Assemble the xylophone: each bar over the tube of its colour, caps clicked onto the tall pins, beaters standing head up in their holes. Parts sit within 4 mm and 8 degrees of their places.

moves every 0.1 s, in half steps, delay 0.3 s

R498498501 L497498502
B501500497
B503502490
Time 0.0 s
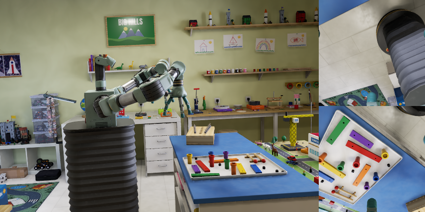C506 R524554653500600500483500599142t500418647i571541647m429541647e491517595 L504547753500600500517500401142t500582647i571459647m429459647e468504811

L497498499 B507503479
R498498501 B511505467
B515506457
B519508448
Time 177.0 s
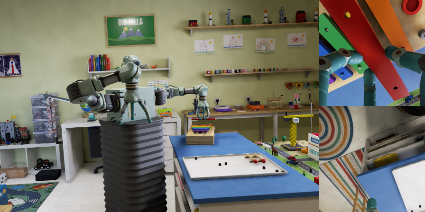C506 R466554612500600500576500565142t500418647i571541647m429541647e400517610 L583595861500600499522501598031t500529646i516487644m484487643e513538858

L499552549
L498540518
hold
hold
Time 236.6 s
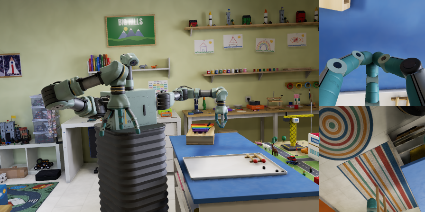C506 R457555544500600500582500557142t500418647i571541647m429541647e390517550 L607598769500600501588500547000t500509646i507497647m494497647e537538781

B530480492
B521485494
Li495503497 B512492496
hold
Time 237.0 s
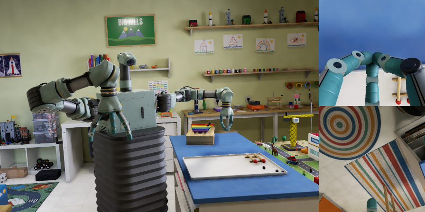C506 R452555524500600501584500554142t500418647i571541647m429541647e386517532 L609598745500600501590499544000t500509646i507497647m494497647e540538759

hold
hold
hold
hold
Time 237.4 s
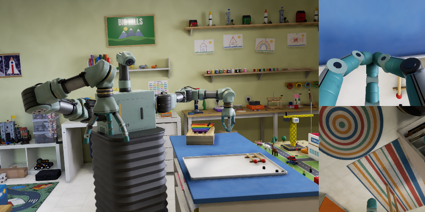C506 R451554521500600500584500554142t500418647i571541647m429541647e385517529 L610598741500600500590500544000t500509646i507497647m494497647e540538754

hold
hold
hold
hold
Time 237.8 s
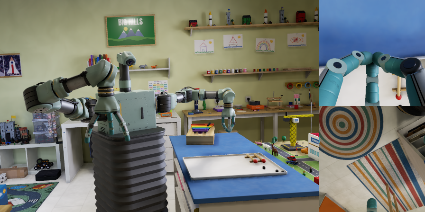C506 R452554521500600500584500554142t500418647i571541647m429541647e385517528 L610598740500600500590500544000t500509646i507497647m494497647e541538754

R497498502 L505502479t500498499i496502498m504502498
L515506454500502500500t500504499i503498499m497498499
L528514416500508500500t500511500i510494500m489493500
L536520393500514500500t500513500i513492500m486492500e564516466
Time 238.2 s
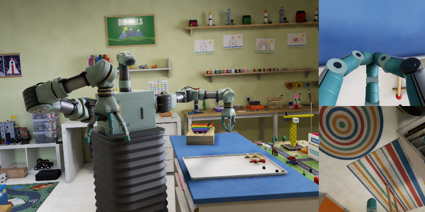C506 R451554521500600500584500554142t500418647i571541647m429541647e385517528 L610598740500600500590500544000t500509646i507497647m494497647e541538754

L542524377500518500500i510494501m489493501e574518459
L545526370500522500500m494496500e579520446
L547526369499524498500t500501500e585514440
L546526368499526498500e583510434
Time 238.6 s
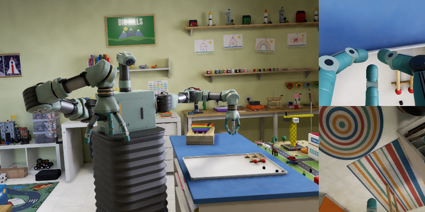C506 R451555521500600500584500554142t500418647i571541647m429541647e385518528 L615602724500600501592500538025t500521646i517491646m482490647e550540749

L546526368499526498500t500499500m501500500e582512425
L544526369500528500500i500499500
L547524369500526500500i499499500
L546526368500526500500
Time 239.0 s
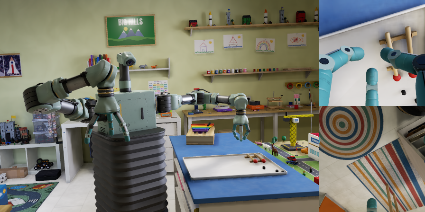C506 R452555521500600500584500554142t500418647i571541647m429541647e385518528 L623607702500600500597500525028t500522646i519490647m481489647e563542739

L546526368499526498500
L544526369499526498500
L544526369499526498500
L544526369499526498500
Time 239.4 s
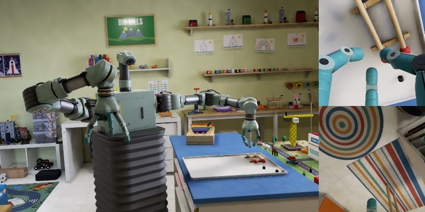C506 R452555521500600500584500554142t500418647i571541647m429541647e385517528 L631612680500600501600500509027t500521646i518489647m481489647e577542723

L546526368499526498500
L545526370500526500500
L545526370500522500500
L541530378500518500500
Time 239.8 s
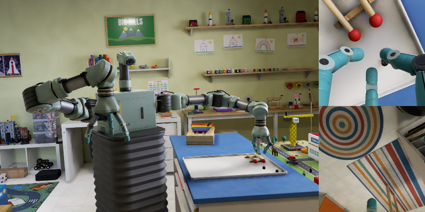C506 R451555521500600500584500554142t500418647i571541647m429541647e385517528 L640617655500600500600500492027t500521646i518489647m481489647e587542703

L531534404
L519534436
L509524470
hold
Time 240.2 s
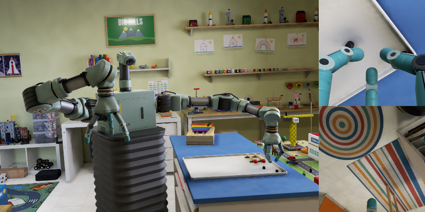C506 R452555521500600500584500554142t500418647i571541647m429541647e385517528 L647622637499600501599501483027t500521646i518489647m481489647e592546679

hold
L497496502499500498500
hold
hold
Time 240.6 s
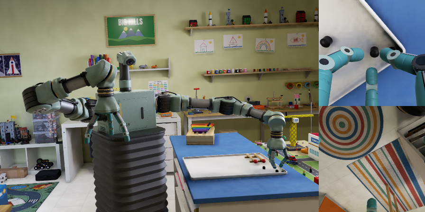C506 R451554521500600500584500554142t500418647i571541647m429541647e385517528 L648626633500600500598500483027t500521646i518489647m481489647e592548673

hold
L496504498
L497512495
L497522495
L498524497
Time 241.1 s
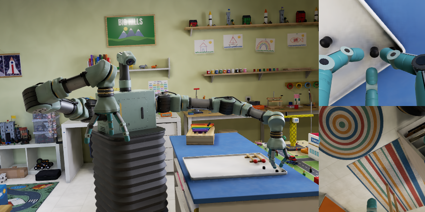C506 R451555521500600500584500554142t500418647i571541647m429541647e385517528 L648626633500600500598500483027t500521646i518489647m481489647e592549673

L497524499
L497518499
L496512501
hold
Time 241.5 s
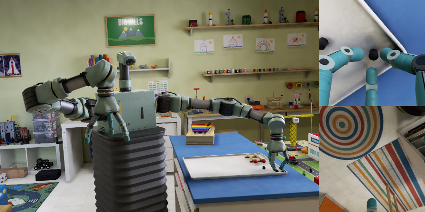C506 R451555521500600500584500554142t500418647i571541647m429541647e385517528 L648630633500600500598500483027t500521646i518489647m481489647e592551671

hold
Lt500497500i496503500m504502500
Lt500496500m504503500
Lt500496500i496503500m504503500
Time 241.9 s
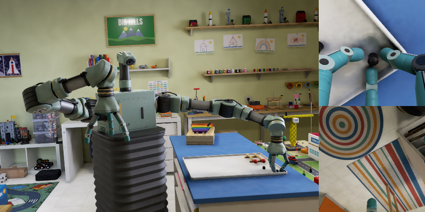C506 R451555521500600500584500554142t500418647i571541647m429541647e385517528 L648632632500600500598500483027t500521646i518489647m482489647e592552671

Lt500496500i495503500m504503500
Lt500496500i495503500m505503500
Lt500496500i495503500
Lt500500501i499500500
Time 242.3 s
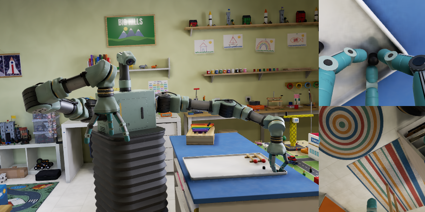C506 R451555521500600500584500554142t500418647i571541647m429541647e385517528 L648632632500600500598500483017t500517646i514492647m486492647e592552671

Lt500497498i495503497m505502497
Lt500494497i491505495m509505495
Lt500493496i491505495
Lt500494497
hold
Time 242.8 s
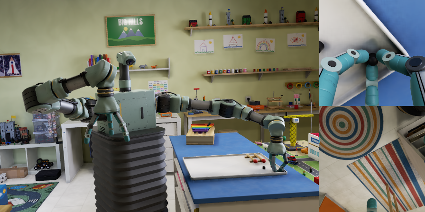C506 R451555521500600500584500554142t500418647i571541647m429541647e385517528 L648632632500600500598500483012t500515647i511494647m488493647e592552671

hold
L497484502
L497470502
L497448502
L496434501
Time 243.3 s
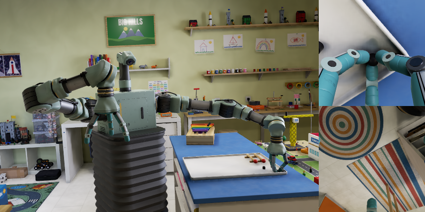C506 R451555521500600500584500554142t500418647i571541647m429541647e385517528 L648632633500600500598500483011t500515646i511494647m488494647e592552671

L496436501
L496448501
L497468499
hold
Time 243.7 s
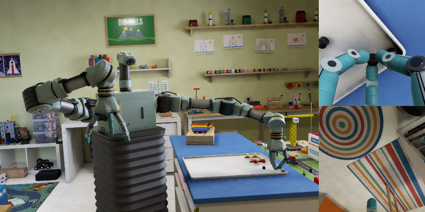C506 R452555521500600500584500554142t500418647i571541647m429541647e385517528 L648625633500600500598500483011t500515646i511494647m488494647e592547674

hold
hold
L496496501 B499501501
B492506509
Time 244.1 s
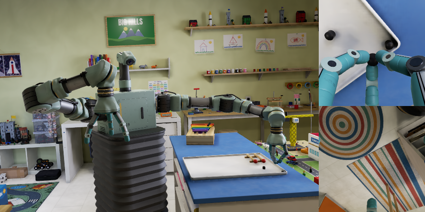C506 R451555521500600500584500554142t500418647i571541647m429541647e385517528 L648620633500600500598500483011t500515646i511494647m488494647e592545674

B480515522
B468523534
B462527540
B465525537
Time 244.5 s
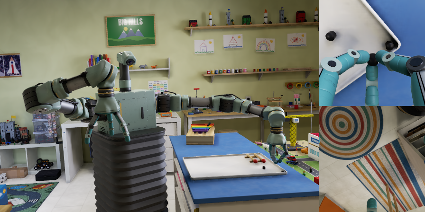C506 R453555521500600501584500555142t500418647i571541647m429541647e388517531 L648620636500600501599500484011t500515646i511494647m488494647e592545682

B475518527
hold
hold
L495494479
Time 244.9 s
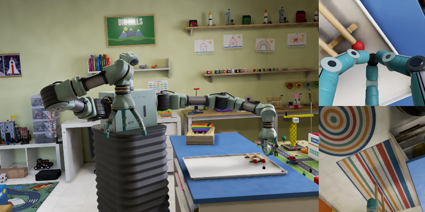C506 R469553546500600499577501564142t500418647i571541647m429541647e401517542 L650620682500600499600500495011t500515646i511494647m488494647e589545713

hold
hold
hold
hold
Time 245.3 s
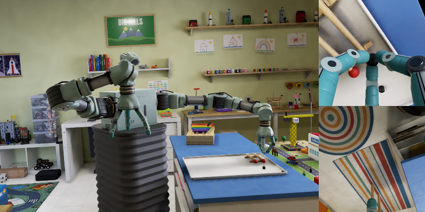C506 R468556540500600501577499564142t500418647i571541647m429541647e401518542 L649619677500600501600500495011t500515646i511494647m488494647e589545712

hold
hold
R497502492 Li493505496m507505496
hold
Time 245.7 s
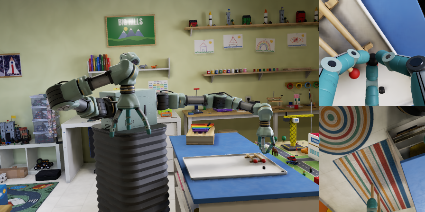C506 R469554544500600500577500564142t500418647i571541647m429541647e402517542 L649620680500600500600500496011t500515646i511494647m488494647e589545714

hold
R496496505 L485494525
R497498502 L473490545
L456484578
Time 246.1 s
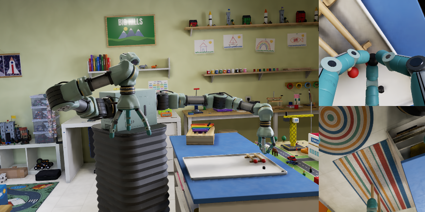C506 R469555543500600500577500564142t500418647i571541647m429541647e401517542 L649620679500600500600500495011t500515646i511494647m488494646e589545713

L445480600
L437478620
L432480628
L431478629
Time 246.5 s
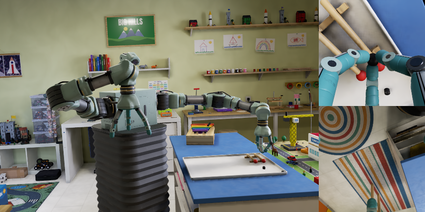C506 R469555543500600500577500564142t500418647i571541647m429541647e401517542 L645619687500600500600500495011t500515646i511494646m488494646e586544727

L432478628
L432478628
L432478628500498500500
L431480629e416498591
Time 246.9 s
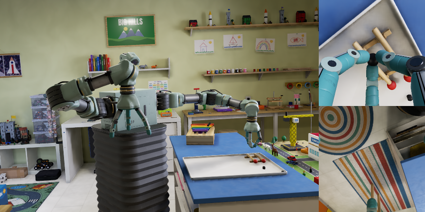C506 R469555543500600500577500564142t500418647i571541647m429541647e401517542 L633615711500600500600500496011t500515646i511494646m488494646e575542749

L432480628e416498583
L432478628e413500576
L432478628e415494570
L432478628e412494562
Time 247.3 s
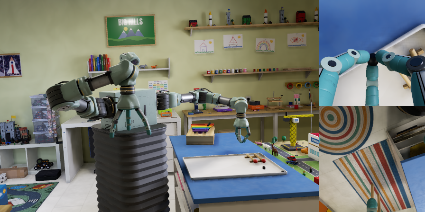C506 R469555543500600500577500564142t500418647i571541647m429541647e402518542 L624613730501600500600499496011t500515646i511494646m488494646e561541766

L432480628e412490552
L432480628501498502500e416490547
L432478628
L431478629
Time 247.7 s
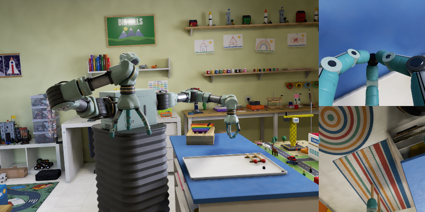C506 R469555543500600500577500564142t500418647i571541647m429541647e402517542 L613610751501600500600499496011t500515646i511494646m488494646e546540778

L431478629
L432478628e430484525
L432478628e437488521
L432480628
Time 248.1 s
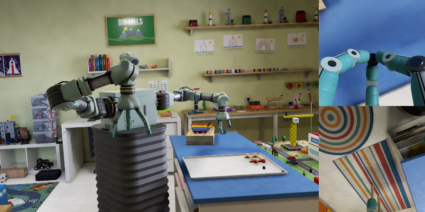C506 R469555543500600500577500564142t500418647i571541647m429541647e402517542 L602607773500600500600500497011t500515646i511494646m488494646e532537784

L432482628500498500500
L432482628
L437486620e467490505
L449498595e479506505
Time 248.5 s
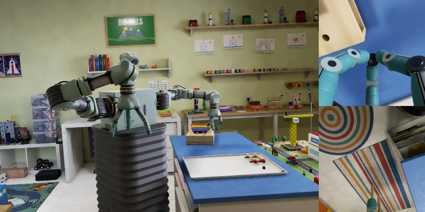C506 R469555543500600500577500564142t500418647i571541647m429541647e402517542 L592604794500600500600500497011t500515646i511494646m488494646e521535788

L464512565e489514502
L479514533
hold
hold
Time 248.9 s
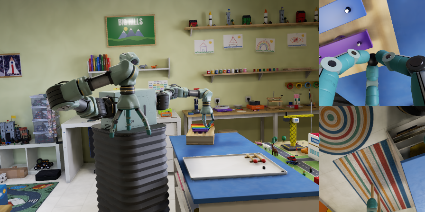C506 R469555543500600500577500564142t500418647i571541647m429541647e402517542 L582602813500600500600500498011t500515646i511494646m488494646e517535789

hold
L499500498503500501500
L501504497
L501510497
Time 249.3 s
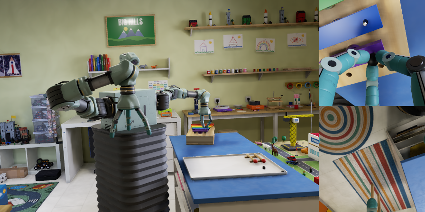C506 R469555543500600500577500564142t500418647i571541647m429541647e402518542 L581604816500600500600500498011t500515646i511494646m488494646e517535789

L499512498
L497512499
L497510499
L497506499
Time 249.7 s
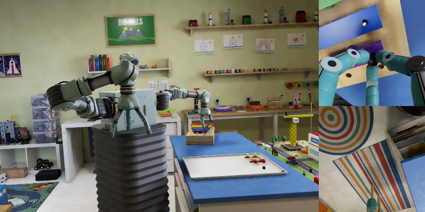C506 R469555543500600500577500564142t500418647i571541647m429541647e402518542 L581605816499600501600501498011t500515646i511494646m488494646e517536789

hold
hold
hold
Lt500496498i495504497m506503497
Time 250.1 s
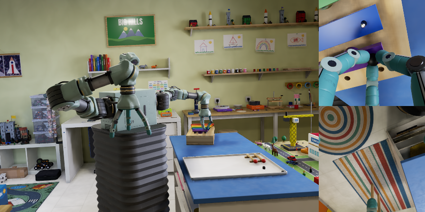C506 R469555543500600500577500564142t500418647i571541647m429541647e402518542 L581607816499600501600501498011t500515646i511494646m488494646e517537789

Lt500499499i498501499m502501499
Lt500501500i501500500m499500500
Lt500502500i502499500m498499500
Lt500503500i503498500m497498500
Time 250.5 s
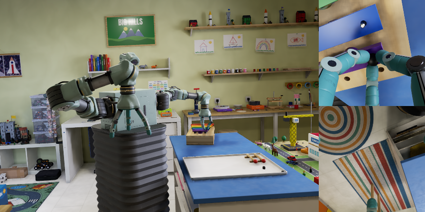C506 R469555543500600500577500564142t500418647i571541647m429541647e402518542 L581607816499600501600501498012t500515646i511494647m488494646e517537789

Lt500504500i504498500m496498500
Lt500504500i506496500m495497500
Lm496497500
hold
Li501499500
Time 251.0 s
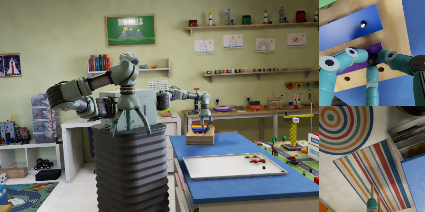C506 R469555543500600500577500564142t500418647i571541647m429541647e402518542 L581608816499600501600501498020t500519646i515492647m485492647e517537789

L498496501
L498486501
L497474499
L496472498499500498500
L498476497
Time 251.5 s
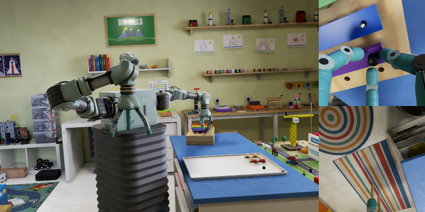C506 R469555543500600500577500564142t500418647i571541647m429541647e402518542 L581607816499600501600501498027t500521646i519490647m481489647e517537789

hold
hold
hold
Lt500497500i496502500m504502500
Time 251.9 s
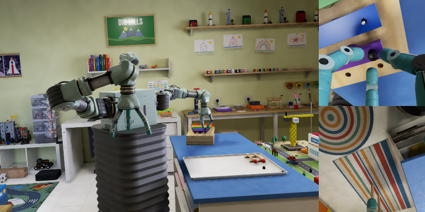C506 R469555543500600500577500564142t500418647i571541647m429541647e402518542 L581604815500600501600500498027t500521646i519490647m481489647e517535789

Lt500496500
Lt500496500i496502500m504502500
Lt500496500i495503500m505503500
Lt500496500
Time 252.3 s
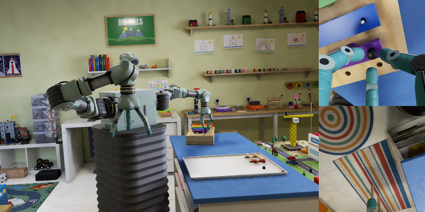C506 R469555543500600500577500564142t500418647i571541647m429541647e402518542 L581604815500600500600500498022t500519646i516491647m484491647e517535789

Lt500496500i495503500m505503500
Lt500496501i495503500m505503500
Lt500496501i495503500m505503500
Lt500495500i495503500m505503500
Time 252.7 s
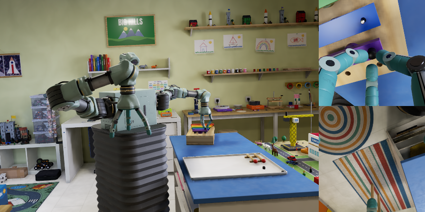C506 R469555543500600500577500564142t500418647i571541647m429541647e402518542 L581604815500600501600500498012t500514646i512493647m488493647e517535789

Lt500494500i495503500m505503500
Lt500494499
L497504499t500496498i494503497m506503497
L497512499t500495497i492504496m508504496
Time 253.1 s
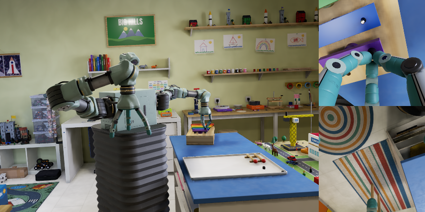C506 R469555543500600500577500564142t500418647i571541647m429541647e402518542 L581604815500600501600500498001t500509647i507496648m493496648e517535789

L497520499
L497526499t500495498
L499530498
L500534500t500492497i490505495m510505495
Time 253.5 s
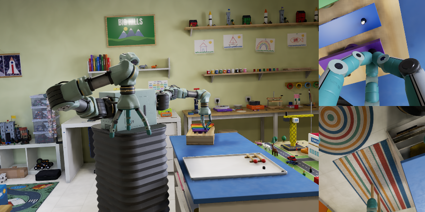C506 R469555543500600500577500564142t500418647i571541647m429541647e402517542 L581604816500600501600500498000t500508647i506497647m494497648e517535789

hold
L503530501
L503512501
L503492501t500492496
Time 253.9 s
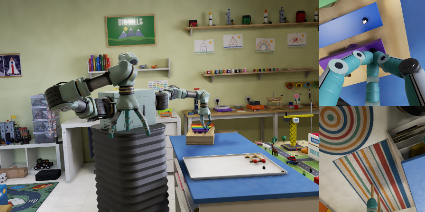C506 R468555542500600501577499564142t500418647i571541647m429541647e402518542 L580605815501600502600499498000t500509648i506498647m494498647e517536789

L503488501
L500488500m510505494e501500502
Le501504502
Lt500492496i489506493m511506493
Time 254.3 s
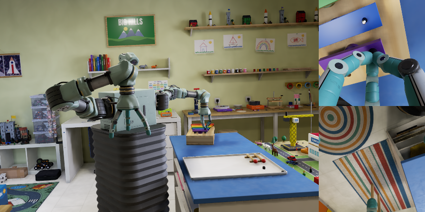C506 R469555543500600500577500564142t500418647i571541647m429541647e402518542 L581604816500600501600500498000t500508647i506497648m494497648e517534789

L496494498499500498500t500491496i488507493m512506493
Lt500490495i487507492m513507492
L500486500t500489494i486508491m514508491
L499468498t500489494i485508490m515508490
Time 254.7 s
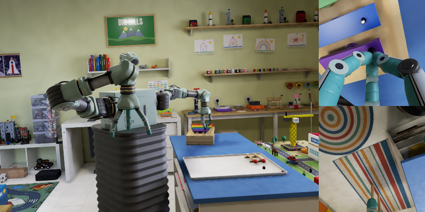C506 R468555543500600500577500564142t500418647i571541647m429541647e402517542 L581603815500600500600500498000t500507647i506497648m494497648e517535789

L506458474t500491495i487507492m513507492
L518466434t500501498i498501496m502501496
L531484397t500511499i509495498m491495498
L540500377t500514499i513493499m487493499e518504498
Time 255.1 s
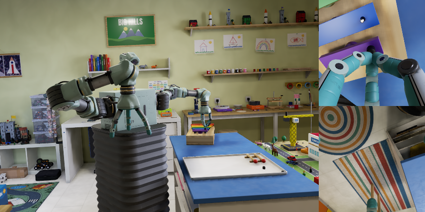C506 R469555543500600500577500564142t500418647i571541647m429541647e402517542 L581600815500600500600500498000t500507647i506497647m494497648e516533789

L542512370t500512501i512493501e524512496
L542516370e537520494
L541518368i503498501e545522491
L539516369t500499500i500499500m500499500e554520487
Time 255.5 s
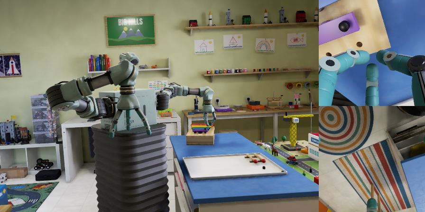C506 R469555543500600500577500564142t500418647i571541647m429541647e402517542 L588599796500600500600500498021t500520646i516492646m484492646e518532788

L541518368t500499500e559520484
L541518368e566520480
L542518370e579522473
L542518370e582524468
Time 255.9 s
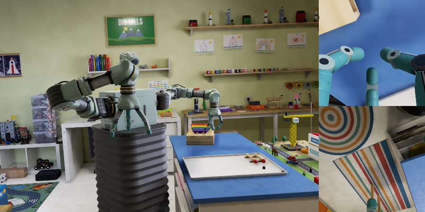C506 R469555543500600500577500564142t500418647i571541647m429541647e402517542 L595602774500600500600500498026t500521647i518489647m482490646e526535786

L542516370e585520462
L541516368e589520457
L541518368500498500500
L541516368
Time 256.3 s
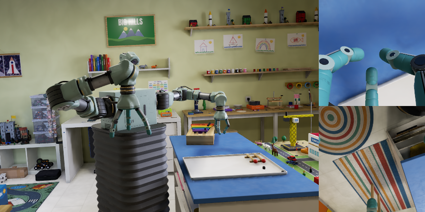C506 R469554543500600500577500564142t500418647i571541647m429541647e402517542 L602606752500600500600500498026t500521647i518489647m482489646e538538781

L542516370
L542516370
L542518370
L541518368
